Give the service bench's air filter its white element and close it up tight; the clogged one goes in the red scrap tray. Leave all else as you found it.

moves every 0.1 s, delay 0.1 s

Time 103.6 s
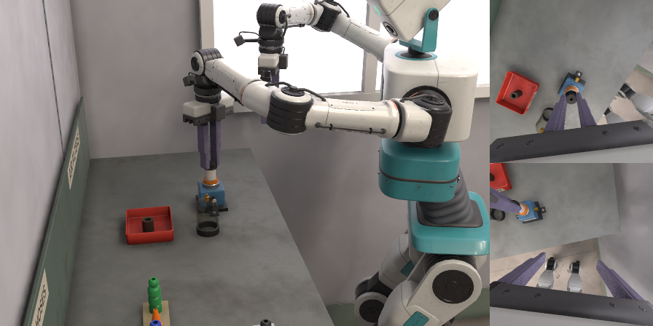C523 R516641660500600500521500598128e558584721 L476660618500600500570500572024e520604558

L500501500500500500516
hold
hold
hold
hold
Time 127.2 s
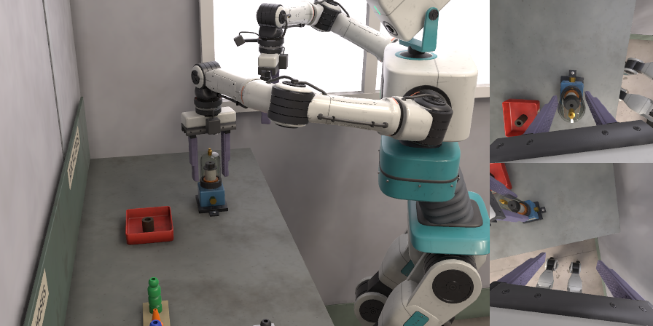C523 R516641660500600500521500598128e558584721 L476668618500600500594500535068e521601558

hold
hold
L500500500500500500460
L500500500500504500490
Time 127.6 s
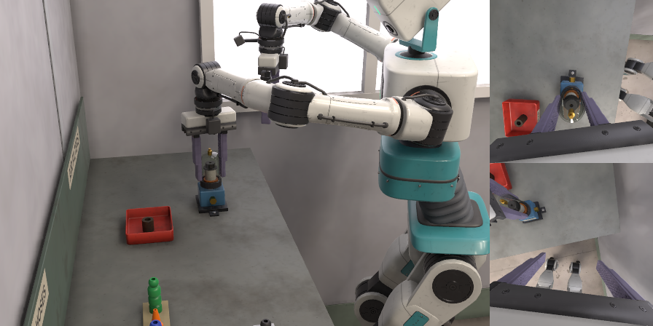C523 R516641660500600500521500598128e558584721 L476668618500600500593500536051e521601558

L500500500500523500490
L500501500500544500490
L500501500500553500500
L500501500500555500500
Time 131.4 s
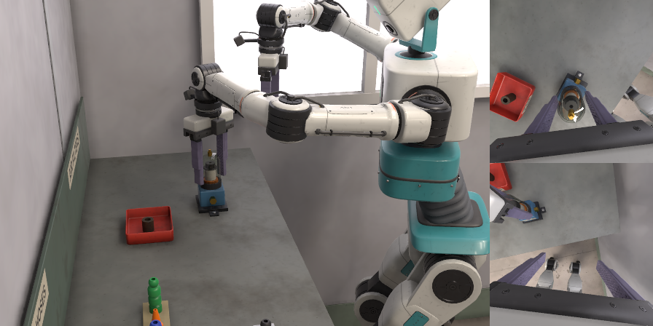C523 R516641660500600500521500598128e558584721 L476670618500600500570500571068e520608557

L499499500500497500500
L499499500500480500500
L500499500500462500500
L501499500500454500500e501494499
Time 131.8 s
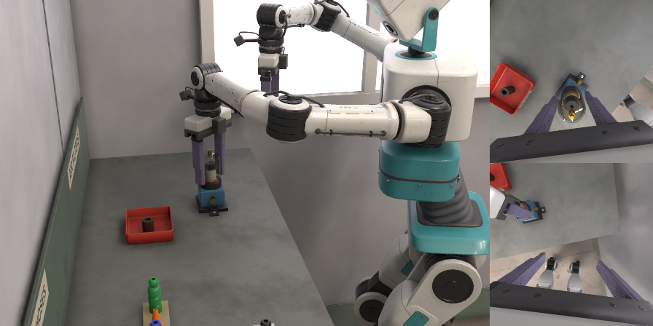C523 R516641660500600500521500598128e558584721 L476669618500600500554500584068e520608557

L500500500500453500500
L500500500500452500500
L500500500500452500500
L500500500500453500500
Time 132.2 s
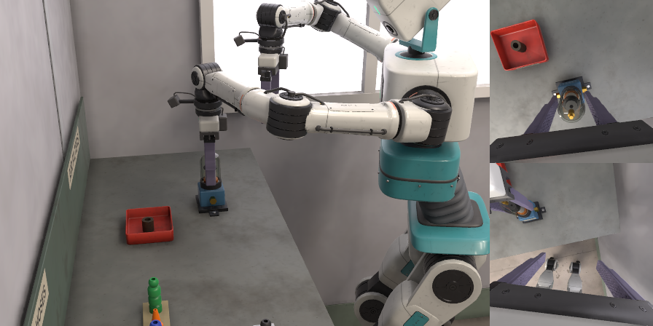C523 R516641660500600500521500598128e558584721 L476669618500600500484500599068e520607557

L500500500500456500500
L500500500500473500500
L500500500500491500500
hold
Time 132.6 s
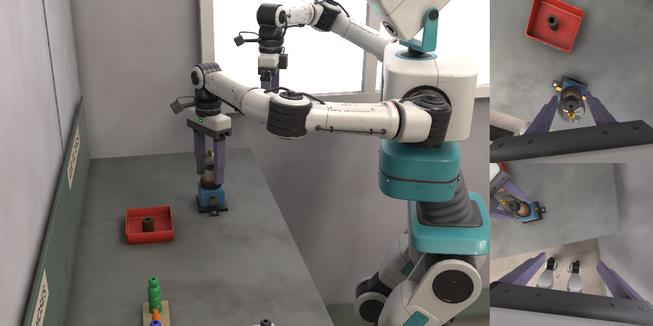C523 R516641660500600500521500598128e558584721 L476669618500600500438500578068e520606558

hold
L500500500500500500460
L500500500500500500460
L500500500500500500460
hold
L500500500500500500460
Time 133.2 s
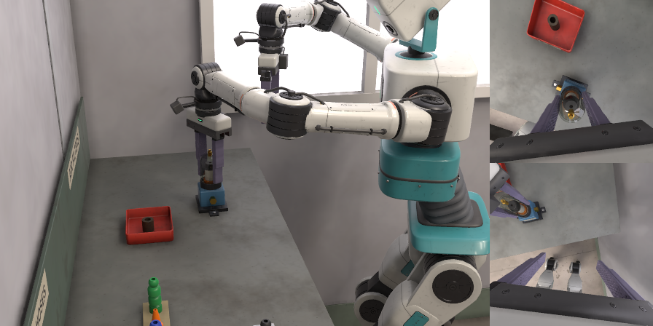C523 R516641660500600500521500598128e558584721 L476669618500600500438500578051e520606558

L500500501500500500490
L500500501500508500490
L500501501500523500490
L500501501500533500500
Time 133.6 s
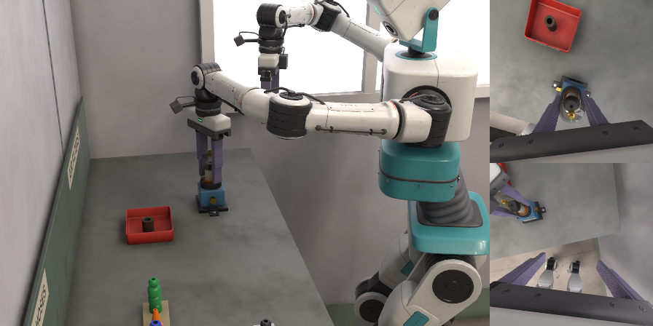C523 R516641660500600500521500598128e558584721 L476669618500600500445500584051e520607558

L500501501500536500500
L500501500500534500500
L500501500500531500500
L500501500500530500500
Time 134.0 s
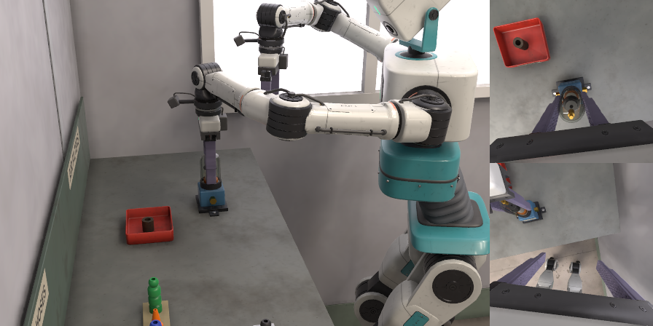C523 R516641660500600500521500598128e558584721 L476669618500600500494500600051e520607558

L500501500500529500500
L500501500500529500500
L500501500500530500500
L501501500500532499500
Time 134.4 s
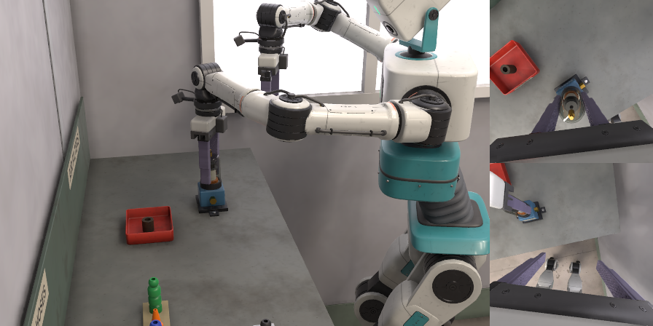C523 R516641660500600500521500598128e558584721 L475669618500600500534500594052e520608557

L502501499499532499500
L501501500500525500500
L500501500500513500500
hold
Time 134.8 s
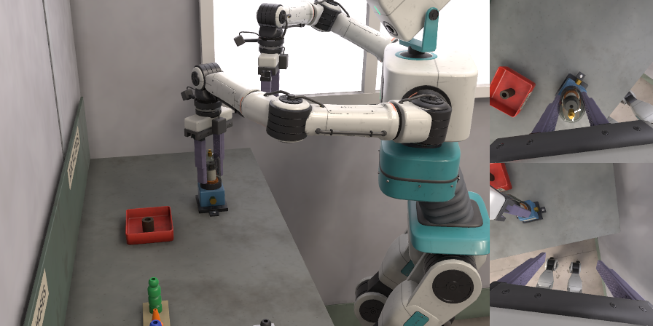C523 R516641660500600500521500598128e558584721 L476669618500600500565500576051e520608557

hold
L500501500500504500525
hold
hold
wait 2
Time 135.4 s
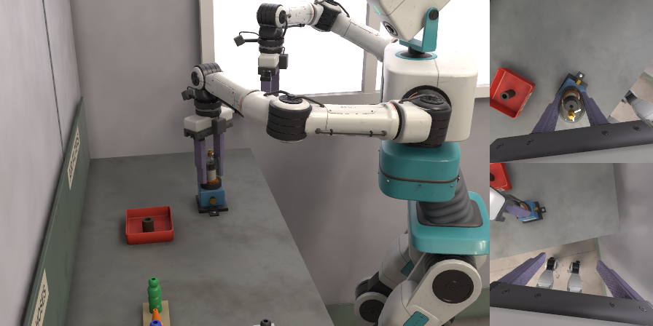C523 R516641660500600500521500598128e558584721 L476669618500600500566500575061e520608557

hold
L500497500500500500500
L500489500500495500500
L500479500500490500500
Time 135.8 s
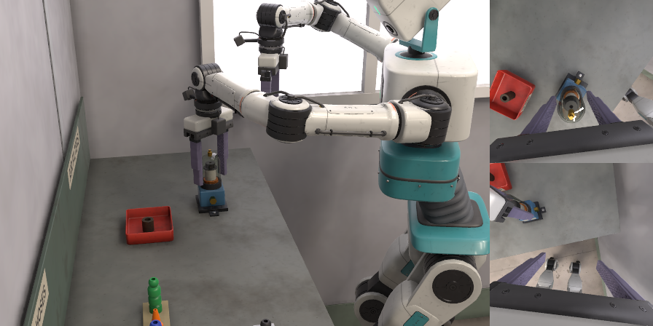C523 R516641660500600500521500598128e558584721 L476669618500600500568500574076e520608557

L500464500500486500500
L500453500500484500500
L501454498500483500500
L501462494500483500500
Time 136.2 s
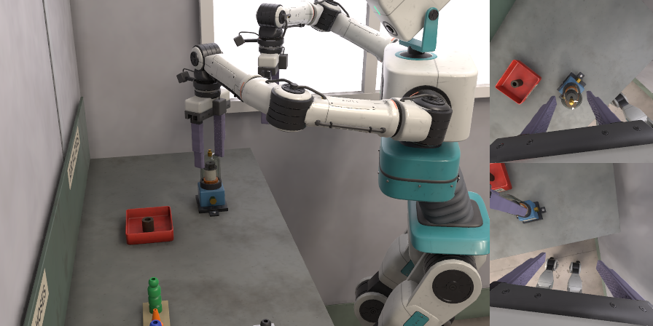C523 R516641660500600500521500598128e558584721 L476655618500600500552500586076e521601559

L504469481500483500500
L507475469500483500500e510480476
L509482461500482500500e514482467
L510488460500483500500e514491465
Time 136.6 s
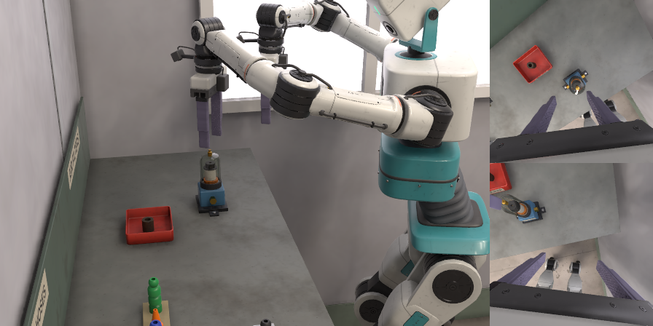C523 R516641660500600500521500598128e558584721 L477640610500600500528500596076e524593554

L508494469500489499500
L504498481500494499500
L502500492
hold
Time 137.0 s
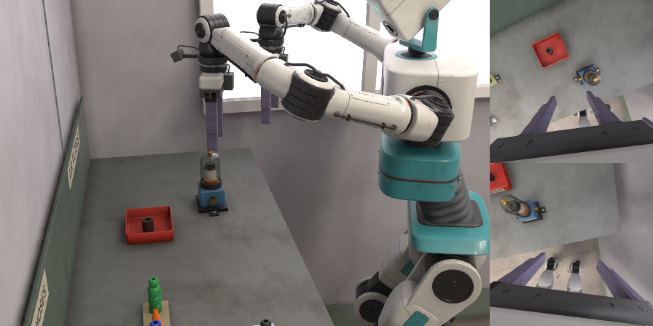C523 R516641660500600500521500598128e558584721 L480637596500600501509499600076e528591542

hold
hold
hold
hold
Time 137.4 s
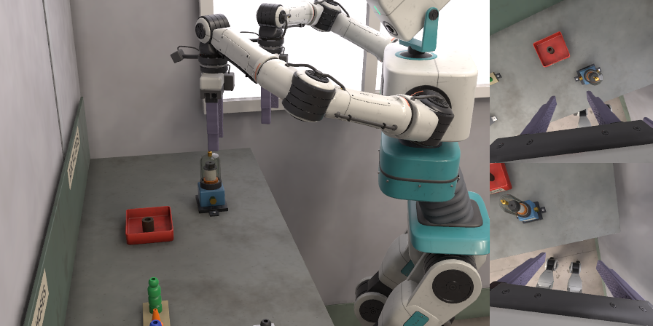C523 R516641660500600500521500598128e558584721 L481637596500600500509500600076e528591542

hold
hold
hold
hold
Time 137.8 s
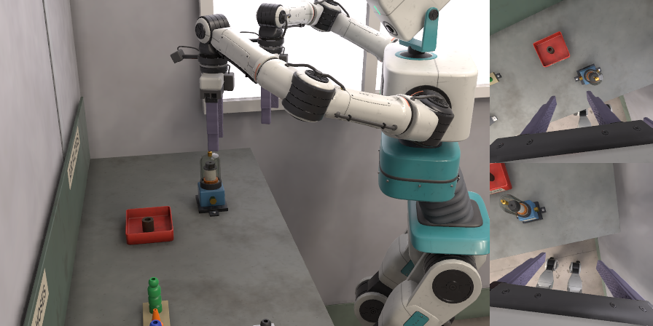C523 R516641660500600500521500598128e558584721 L481637596500600500509500600076e528591542

done
